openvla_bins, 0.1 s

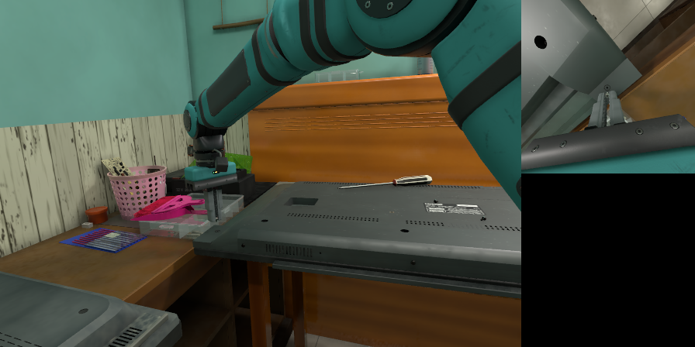R -108 98 789, 6 98 19, -78 17 -60, 7. Camera 320, -5 -98 -20

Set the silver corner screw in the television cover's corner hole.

129 128 128 129 128 128 10
